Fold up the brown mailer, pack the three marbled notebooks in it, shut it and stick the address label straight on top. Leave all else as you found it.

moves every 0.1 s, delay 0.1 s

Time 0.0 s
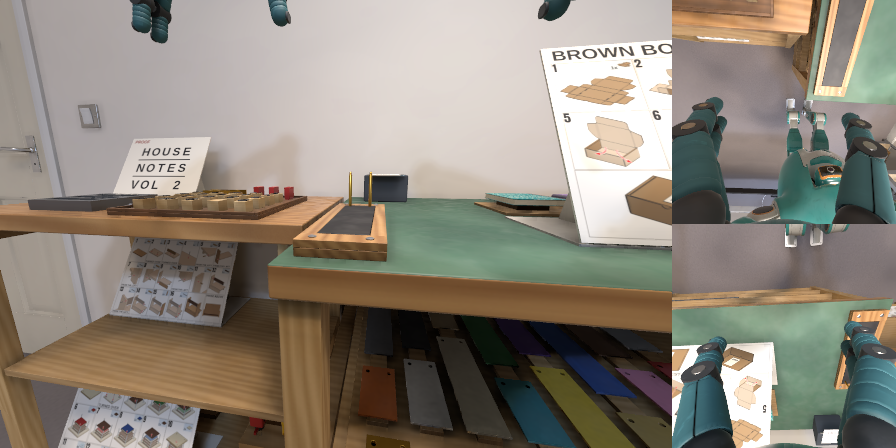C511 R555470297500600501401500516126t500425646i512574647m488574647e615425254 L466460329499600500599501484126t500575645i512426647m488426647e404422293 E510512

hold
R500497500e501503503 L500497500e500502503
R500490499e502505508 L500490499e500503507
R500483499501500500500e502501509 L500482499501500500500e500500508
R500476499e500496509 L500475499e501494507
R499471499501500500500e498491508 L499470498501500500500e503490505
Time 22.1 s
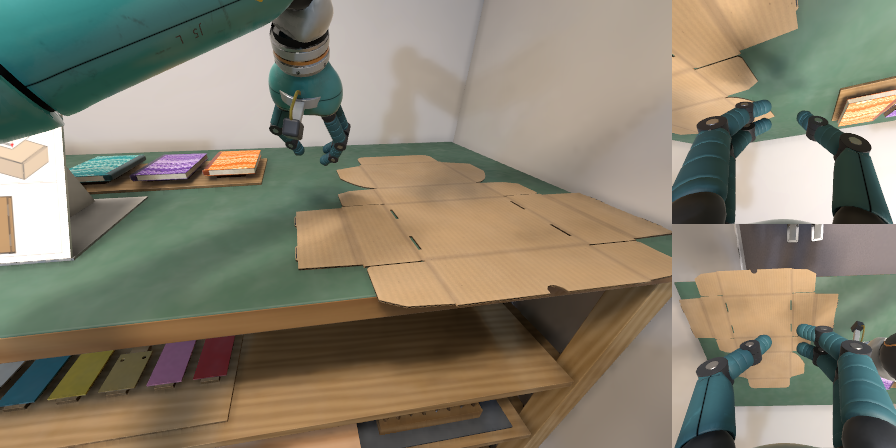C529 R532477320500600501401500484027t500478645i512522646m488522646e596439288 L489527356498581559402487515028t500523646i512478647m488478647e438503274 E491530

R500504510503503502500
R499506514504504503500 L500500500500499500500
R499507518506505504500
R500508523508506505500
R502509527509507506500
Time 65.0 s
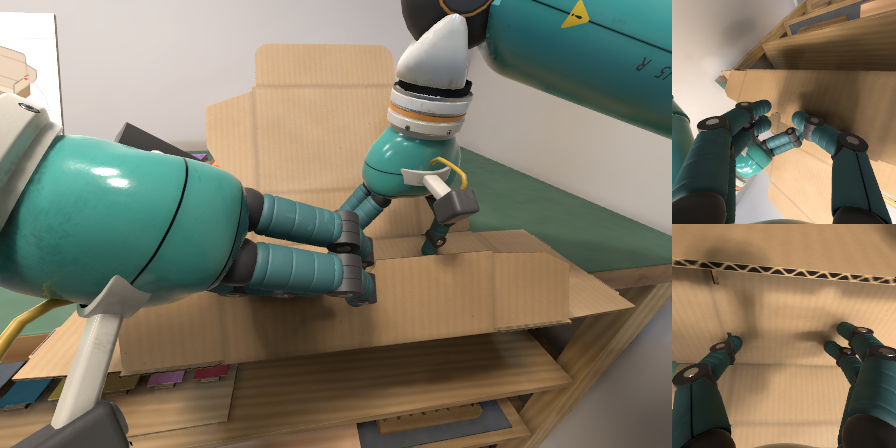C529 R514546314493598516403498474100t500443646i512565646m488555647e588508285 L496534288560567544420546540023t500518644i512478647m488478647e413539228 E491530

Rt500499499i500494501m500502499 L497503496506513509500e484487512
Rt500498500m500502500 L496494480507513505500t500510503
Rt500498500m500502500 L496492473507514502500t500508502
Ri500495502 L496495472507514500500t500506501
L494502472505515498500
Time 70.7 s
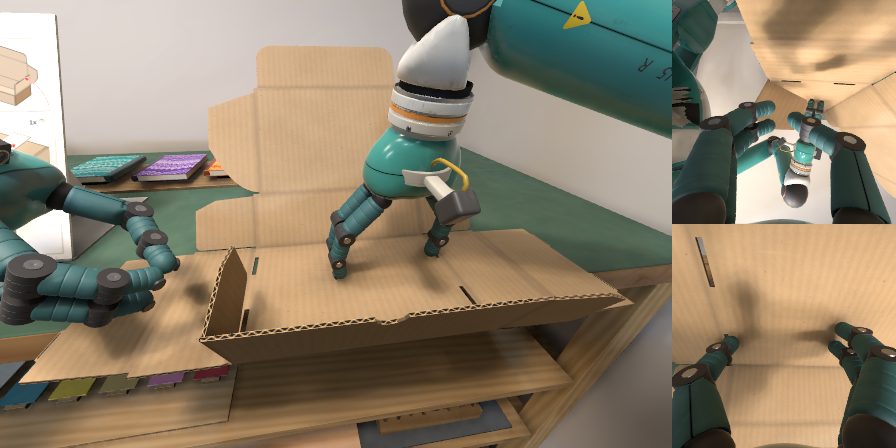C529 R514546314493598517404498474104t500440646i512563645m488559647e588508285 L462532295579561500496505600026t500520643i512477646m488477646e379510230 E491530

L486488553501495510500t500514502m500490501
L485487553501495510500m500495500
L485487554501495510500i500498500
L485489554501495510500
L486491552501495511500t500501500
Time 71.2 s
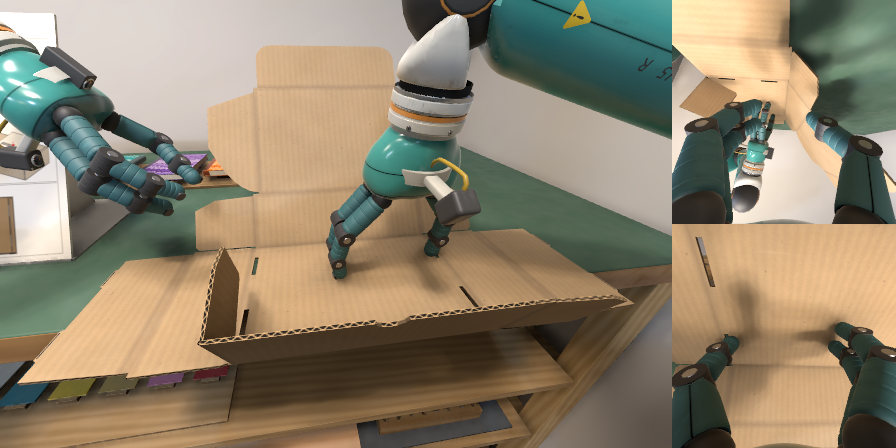C529 R514546314493598516404498474104t500440646i512563645m488559647e588508285 L453526324567574508486502599050t500534645i512467647m488467646e387498251 E491530

L490501548501496515500
L495514542501497517500
L503527532501498511500
L508534517501499502500
L509530493501500493500
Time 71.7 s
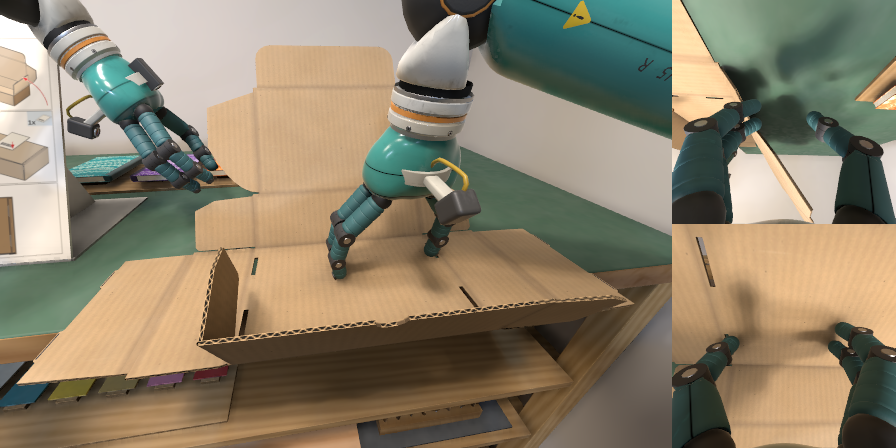C529 R514546313493598516404497474104t500440646i512563645m488559647e588508285 L452534342552585511482499598050t500534645i512467647m488467646e400492265 E491530

L507518473500501486500
L505506465500502482500e480531468
L507502466499503481500m500497501
L510503469499503480500i500494501
L516502476501502480500i500494501
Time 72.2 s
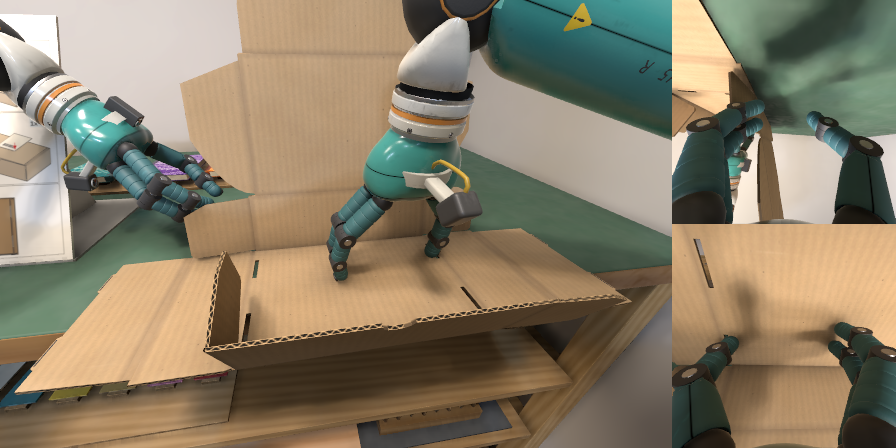C529 R514546313493598516404497473104t500440646i512562645m488559647e588508285 L456537327576565507486505599049t500534645i512468646m488468646e392507251 E491530

L525497484502503480500i500498500m500498500
L536501488500504482500m500498500
L541506497497506492500i500501500m500497500
L539508504495508501500
L525505505496506503500
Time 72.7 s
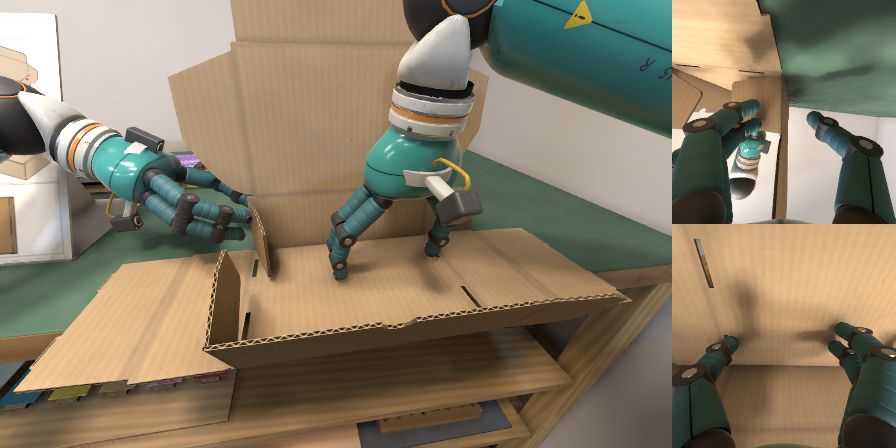C529 R514546313493598516404498473104t500440646i512562645m488559647e588508285 L474538323588548498497510599051t500534645i512466647m488465646e401514252 E491530

L509503502498502502500m500499501
Lm500500501
hold
Lm500502500
hold
hold
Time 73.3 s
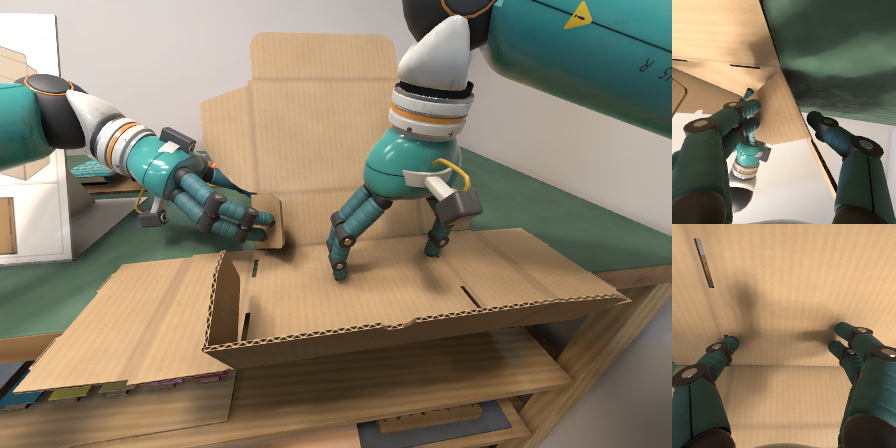C529 R514546313493598516404498473104t500440646i512562645m488559647e588508285 L476539323587549496499511599052t500534645i512467647m488465647e402513254 E491530

L500501501m500502499
Lm500503499
L500501501
hold
Lm500502500
L502501501500501500500t500492500i500508500m500500501
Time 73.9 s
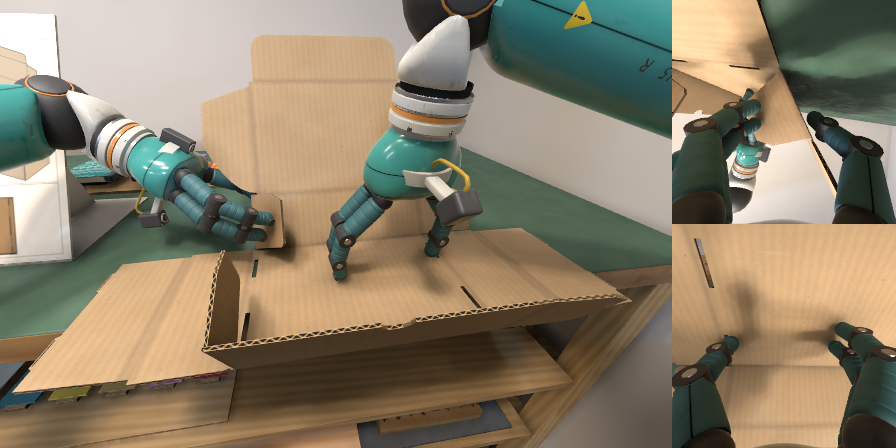C529 R514546313493598516404498473104t500440646i512562645m488559647e588508285 L476539323587549496499511599051t500534645i512467647m488466646e402513254 E491530

L505502500499501499500t500488500i500512500
L508502498499502498500t500488500i500512500m500499500
L508503497499502498500t500496499i500503499m500505499
L508503498499502498500t500489495i500508496m500513497
L509503498t500488495i500509497m500514497
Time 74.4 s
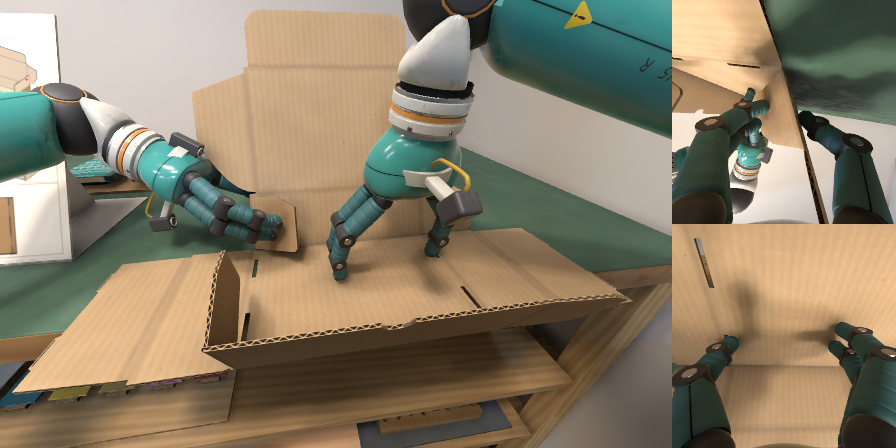C529 R514546313493598516404498473104t500440646i512562645m488559647e588508285 L479540322588547492502513599032t500523644i512477646m488471646e405514255 E491530

L510502498499502498500t500486495i500510497m500512497
L509502497499502498500t500489496i500510497m500509498
L507502498499502499500t500491497i500510497m500508498
Lt500492497i500509497m500507498
Li500507497m500506498
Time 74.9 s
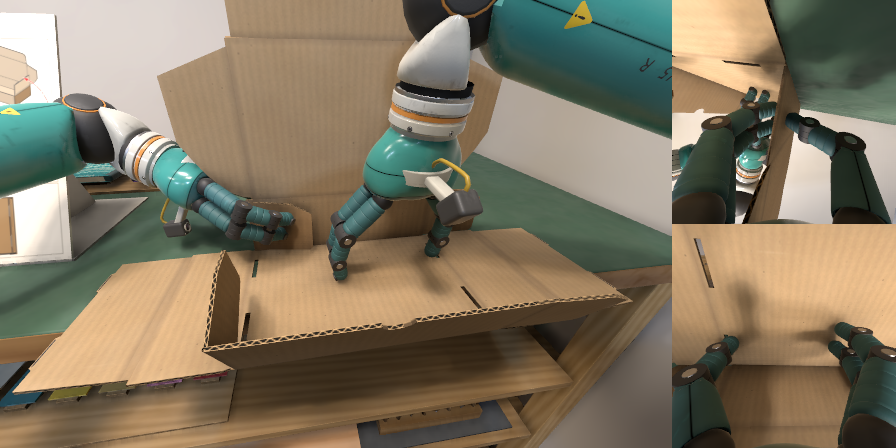C529 R514546313493598516404498473104t500440646i512562645m488559647e588508285 L483540321589545489505514599005t500509639i512488642m488485643e407515256 E491530

Lt500488496i500514495m500513496
Lt500489497i500513496m500512496
Lt500490498i500512497m500511497
Lt500492498i500511497m500510497
L503501499t500496500i500506499m500507498
Lt500501502i500503500m500504499
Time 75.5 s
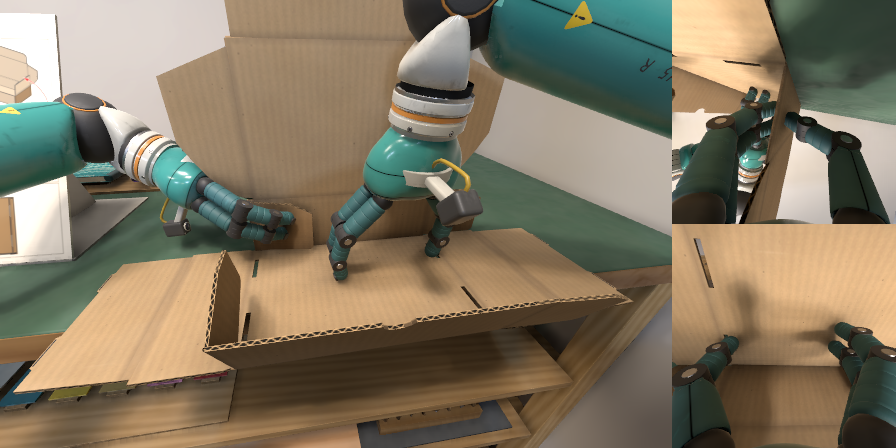C529 R514546313493598516404498473104t500440646i512562645m488559647e588508285 L482540321589545490505514599004t500509641i512489644m488486644e407515256 E491530

Lt500503502i500500501m500501499
Lt500505503i500499501m500500499
L492500499500499502500t500501500i500499500m500499500
L471498497501496508500t500497498i500500499m500500501
L455494496502493510500t500497498i500499500m500499501
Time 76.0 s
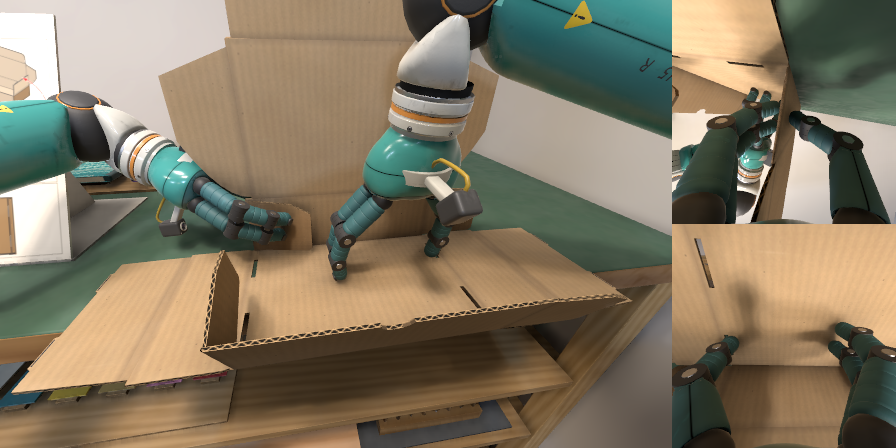C529 R514546313493598516404497473104t500440646i512563645m488559647e588508285 L475540320586551494500513599009t500513643i512488645m488485644e403514254 E491530

L450490496504492509500t500499498i500498500m500498500
L462490498504493506500t500502499i500496500m500496500
L482494500t500511502i500488501m500489501
Lt500516503i500485502m500487502
Lt500514502
